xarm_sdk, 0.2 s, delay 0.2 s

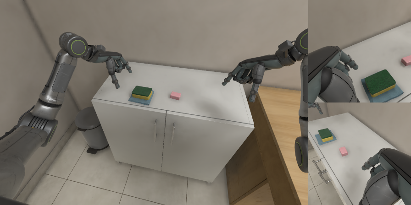R 662 -200 169, -37 25 -89, 80 57 -18, 83, tips 18 -13 147, 18 124 148, 8 52 89, -12 48 79, -25 46 71. L 685 288 136, -3 -39 -92, -99 15 -3, 73, tips 18 6 148, 17 -117 149, 7 -52 89, -12 -48 79, -26 -47 71. Head 13 45. Camera 136 19 561, 69 16 -71, 22 -98 0
right.set_servo_cartesian([661.7, -199.8, 169.3, -168.9, -24.6, 120.5])
right.set_gripper_position(618)
right.move_thumb(18.0, -12.8, 146.9)
right.move_index(17.7, 124.0, 147.7)
right.move_middle(7.6, 52.2, 89.0)
right.move_ring(-12.0, 47.6, 79.0)
right.move_little(-25.2, 46.1, 71.4)
left.set_servo_cartesian([685.2, 287.9, 136.5, -178.3, -22.8, -99.0])
left.set_gripper_position(540)
left.move_thumb(17.6, 5.6, 148.1)
left.move_index(17.4, -117.5, 149.2)
left.move_middle(7.2, -52.1, 88.5)
left.move_ring(-11.6, -47.7, 78.7)
left.move_little(-25.7, -46.8, 70.9)
head.move(12.6, 44.6)

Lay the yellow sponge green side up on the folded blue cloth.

right.set_servo_cartesian([661.8, -199.9, 169.2, -168.9, -24.7, 120.5])
right.move_thumb(17.7, -12.6, 147.0)
right.move_index(18.4, 124.4, 147.8)
right.move_middle(7.7, 52.1, 88.9)
right.move_ring(-12.1, 48.0, 79.3)
right.move_little(-25.3, 46.3, 71.8)
left.set_servo_cartesian([669.2, 318.2, 154.3, -180.0, -15.2, -100.3])
left.set_gripper_position(544)
left.move_thumb(17.7, 6.0, 148.1)
left.move_index(17.4, -117.8, 149.3)
left.move_middle(7.2, -52.1, 88.6)
left.move_ring(-11.7, -47.6, 79.0)
left.move_little(-25.2, -46.7, 70.2)
